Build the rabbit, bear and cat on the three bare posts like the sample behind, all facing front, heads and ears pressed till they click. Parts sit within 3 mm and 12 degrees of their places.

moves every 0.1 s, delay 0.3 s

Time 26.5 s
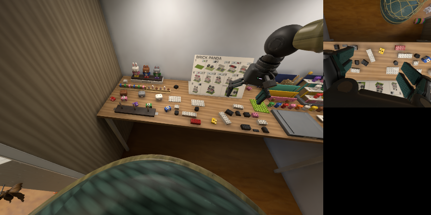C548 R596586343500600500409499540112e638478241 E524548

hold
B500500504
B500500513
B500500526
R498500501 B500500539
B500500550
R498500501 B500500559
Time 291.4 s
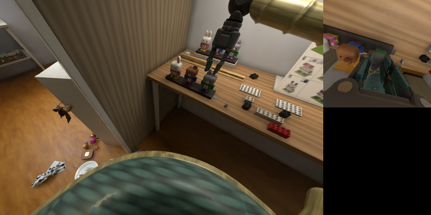C550 R562567367481596478578501438028e656533295 E515550

R504475494499503500500
R510471489497508500504e504491489
R515482485492519499500e509495484
R514498485486530499500e512499482
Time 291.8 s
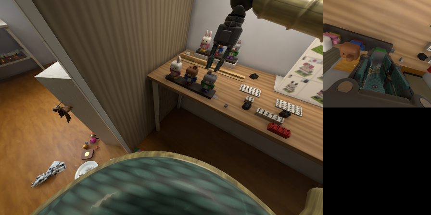C550 R562563366481596478578501438028e656531295 E515550

R513505486482536498500e512500482
R511506488481537497500e511499482
R511506488480536496500e509499484
R512506488478535495500e509499484
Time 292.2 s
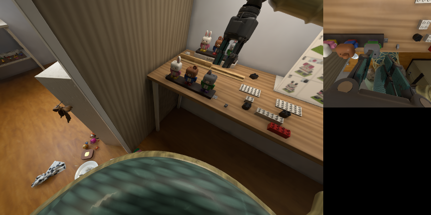C550 R568557360474592471553489416032e659528288 E515550

R511507488477534494500e508499485
R510507488476533493500e507499486
R511506488475531491500e506498486
R511506489474530490500e505497487
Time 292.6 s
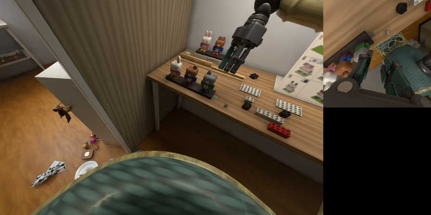C550 R573560355461583461502458409032e664528281 E515550

R510507489473529490500e505497488
R510507489471528489500e505497488
R510509489470527488500
R509510490470526488500
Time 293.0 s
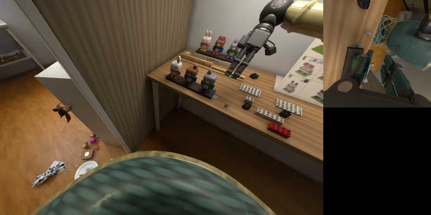C550 R578562350451572452458431441032e667527274 E515550

R508511491470523487500
R507513493468522486500
R505514494467520485500e498497501
R505515494467519485500e498498502
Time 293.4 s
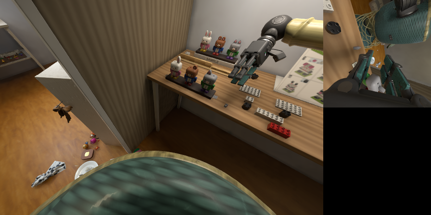C550 R583567345441558444432427497032e668526269 E515550

R504515496466517484500e496495504
R503516497466516484500
R502521497469513485500
R502526497473510487500
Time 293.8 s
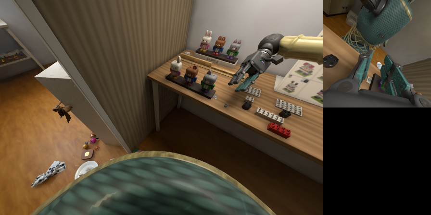C550 R585573343434542438425455549032e668524269 E515550

R501525498484505492500
R500519499494502497500
R500510499
hold
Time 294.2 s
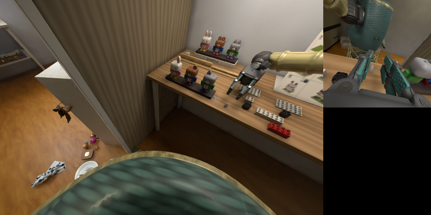C550 R586583341429528435432498573032e665522273 E515550

R499500501501499500500
hold
R498500500500500500494
R497503496500501500500
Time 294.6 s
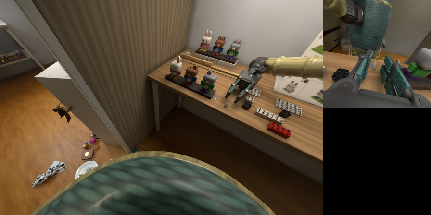C550 R587587341429527435432500574032e665523275 E515550

R495507493500502500500e506505493
R493509492500502500500
R491510493
R492508494500501500500
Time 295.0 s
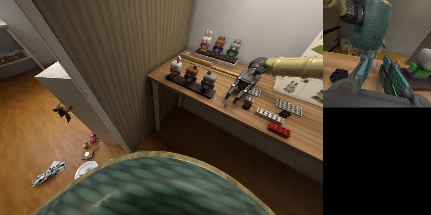C550 R586588340429527435432500574026e665523275 E515550

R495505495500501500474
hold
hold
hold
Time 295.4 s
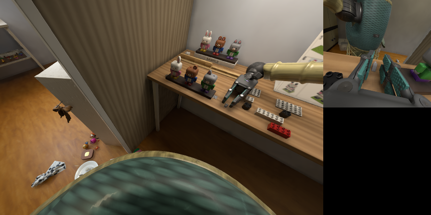C550 R583592337428527436434500575025e666525273 E515550

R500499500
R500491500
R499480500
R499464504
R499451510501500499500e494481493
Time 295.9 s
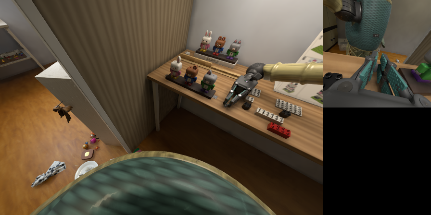C550 R582592337427527437434500575011e667525273 E515550

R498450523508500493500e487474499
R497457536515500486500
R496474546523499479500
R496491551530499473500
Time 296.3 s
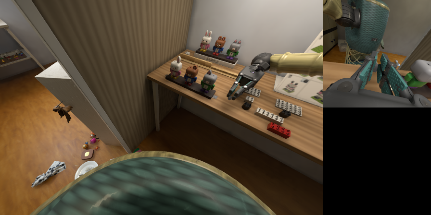C550 R582578339428528437434500575012e665519270 E515550

R497504553533500470500e465459506
R498511554534500469500e464461504
R499514554534499469500e461460503
R500514554534498468500e456458503
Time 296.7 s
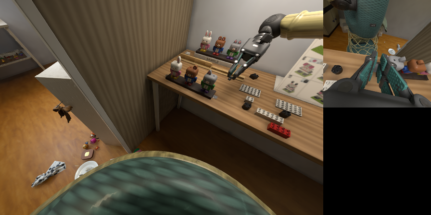C550 R581566357442565451433495574011e653503274 E515550

R499513554534498467500e448457505
R499512553533498468500e437458507
R500511548529498471500e431461509
R500509542526499473500e434470513
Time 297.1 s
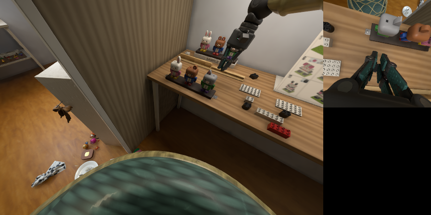C550 R581571381480598492428491569011e636486277 E515550

R500509540524499475500e445484519
R499511544523498476500e455498529
R498513544520498479500e456505534
R497513534513499487500e464506529
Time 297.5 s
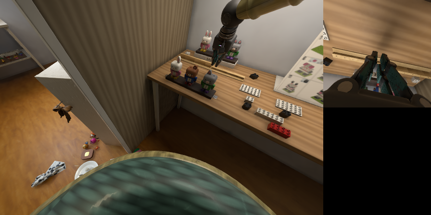C550 R581575399517594529424494565011e610471281 E515550

R497511521506499494500e480507520
R499507509
hold
hold
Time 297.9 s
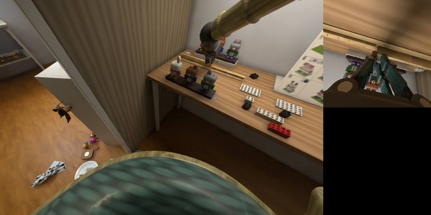C550 R580580418544571555422500563011e592472293 E515550

hold
R498506500
R497511499
R497512499
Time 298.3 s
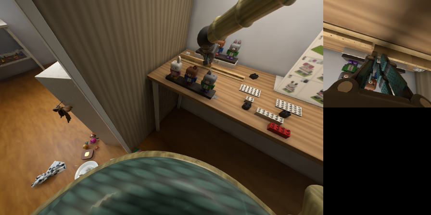C550 R579582421545569557422500562011e590473296 E515550

R498510499
R499508500
R499506500
hold
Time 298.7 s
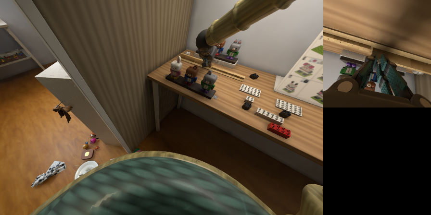C550 R578586421545569557422500562011e589474298 E515550

hold
hold
hold
hold
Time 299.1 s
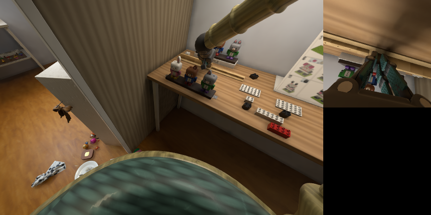C550 R578589421545569557422500562011e588475299 E515550

R499499500
hold
hold
R499500500
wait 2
R499500500
R499501500500499500514
hold
R499500500500500500500
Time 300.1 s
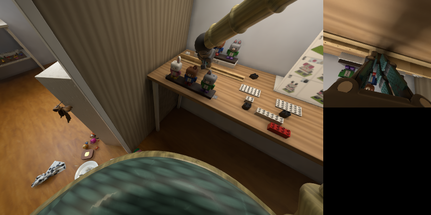C550 R578588421545569557422500562011e588475299 E515550

hold
R501498500
R501491500e504498496
R500482500e506495492
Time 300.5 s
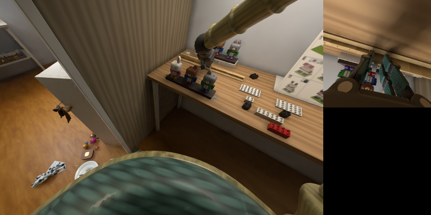C550 R577589421545569557421500562025e587475299 E515550

R500474500498498498500e506494489
R502473501494494496500
R502481502487486493500
R501490502481478489503e521506498
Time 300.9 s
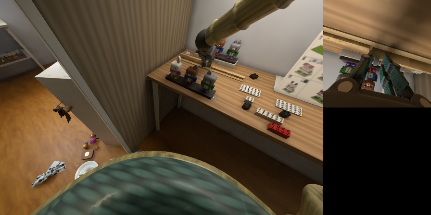C550 R578585421545569557421500562025e589474297 E515550

R501496502478474487500e533515503
R501497503478472487500e534518505
R502498503478470488500
R501497503478468489500
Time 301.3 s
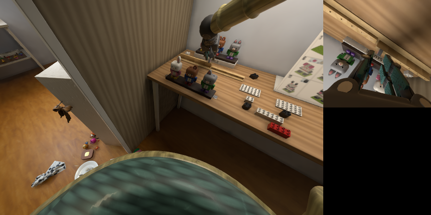C550 R578576421541575552410523538028e595473294 E515550

R501497503478467489500e524518507
R503499504479466490500
R503500505479464491500
R502499504480462492500e520523510
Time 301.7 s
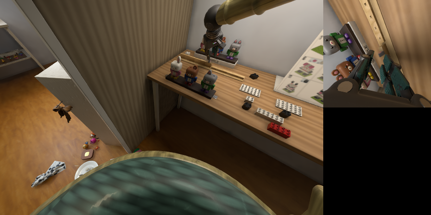C550 R579575423533584543411543485028e607481296 E515550

R502499504481462493500e519524511
R503500504482461494500e517524511
R502500504483460495500e513524512
R502500504483459497500e512524512
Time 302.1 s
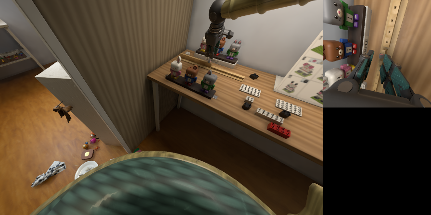C550 R580574424525592532441540430028e616490301 E515550

R503500505484458498500e510524513
R503500505486457499500e508523513
R502500504487457501500e506523514
R503500504488457502500e505524514
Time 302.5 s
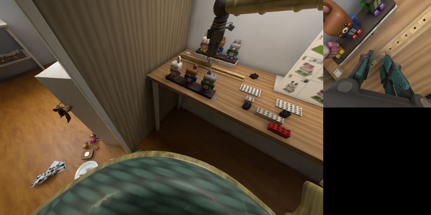C550 R582574426515597519495520402028e622500306 E515550

R503502504489459503500e502523514
R502505504491466503500e500521513
R501506504494475503500
R501504502497486502500
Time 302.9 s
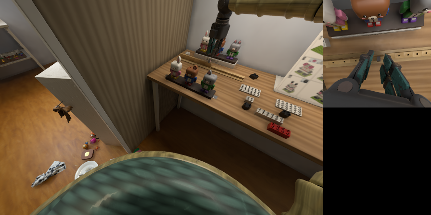C550 R583574428505600507556503417028e625510312 E515550

hold
hold
R498500501
R499501501
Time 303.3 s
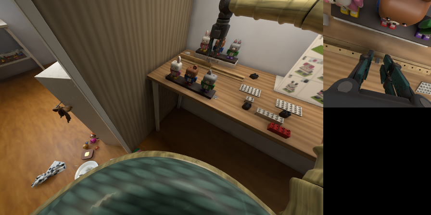C550 R584576429500600500579500438028e625517316 E515550

R500505499
R502510498
R503516498
R502519499
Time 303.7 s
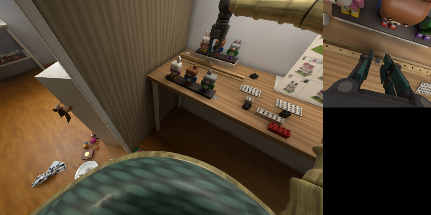C550 R583577429500600500578500438028e625517316 E515550

R501515500
R500509500
hold
hold
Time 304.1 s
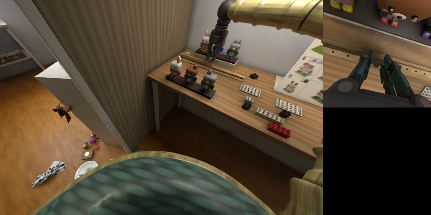C550 R584584429500600500578500438028e627519316 E515550

R500499500500500500472
hold
hold
hold
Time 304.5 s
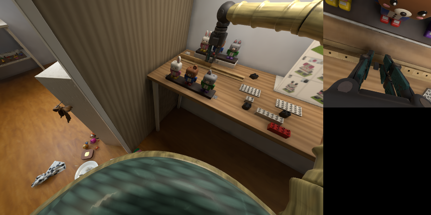C550 R584585429500600500578500438028e627520316 E515550

hold
R500497500
R500494500
R499492500
R499492500
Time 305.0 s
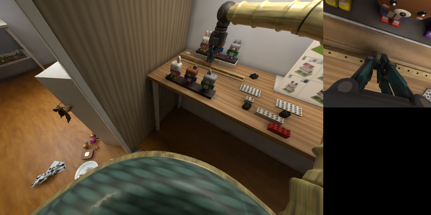C550 R584585429500600500578500438011e627520316 E515550

R500495500
hold
hold
hold
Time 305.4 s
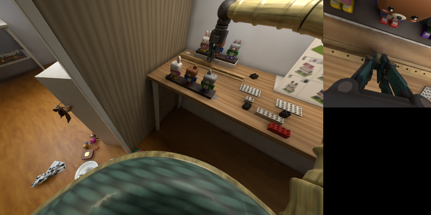C550 R584582429500600500578500438011e627519316 E515550

R499493498
R498485493500502500500e504495494
R494479478501508500500e511487484
R491478463500516500500e515478473
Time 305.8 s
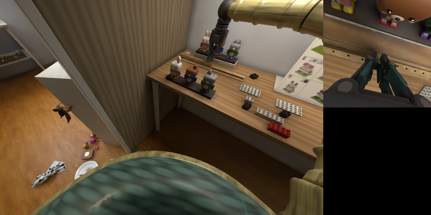C550 R584582429500600500578500438011e626518316 E515550

R488478453500526500500e515471467
R485479449500535500500e514469464
R485481446499540500500e512468462
R485482445499542501500e509469461
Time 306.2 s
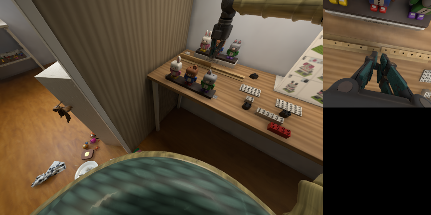C550 R582574420500600501570500429011e630512309 E515550

R487483445499542501500e507469459
R486483446499541500500e503469459
R486482446499541500500e500469459
R485484446499540500500e498470458
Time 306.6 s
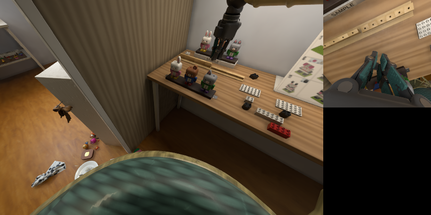C550 R575565394500600501513501401011e636499293 E515550

R486487447499535501500e499473458
R488492452499528501500e499479463
R491499466499517500500e500488476
R495505481
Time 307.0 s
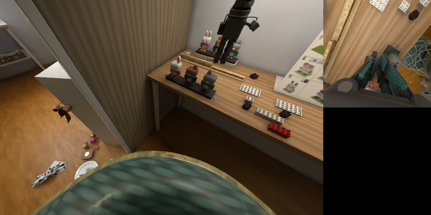C550 R570558371501600501456501410011e637486274 E515550

R498506493
hold
hold
hold
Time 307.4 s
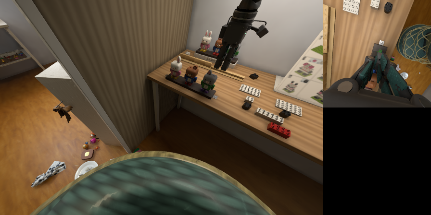C550 R567558358500600500438500421011e637480263 E515550

R498508496
R496515492
R497516493500501501500
R498514497
R499513499500500500500
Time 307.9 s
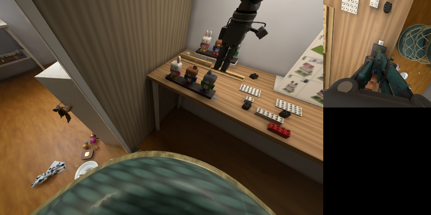C550 R566560358500600500438500421011e637480263 E515550

R499512500
R499508500
R499507500
R499504500
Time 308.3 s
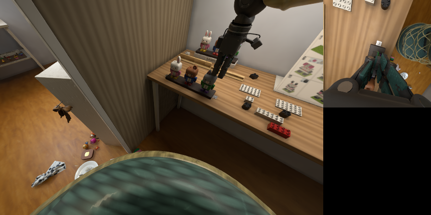C550 R565566356499600500438500422011e638481263 E515550

R499500500
hold
hold
R499499501
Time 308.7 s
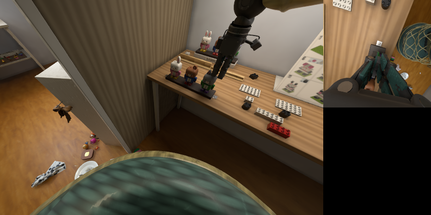C550 R566566356499600501438500422011e638481263 E515550

R499499501500500500511
hold
hold
hold
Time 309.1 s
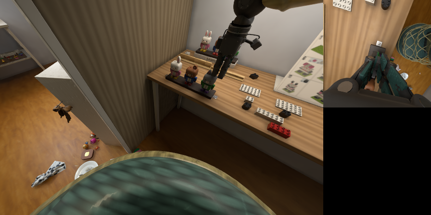C550 R566566356500600500438500422011e638480263 E515550

R500498500
R500492500e503502498
R498483499500500500512
R491472492500499500500
R481464484500496500500
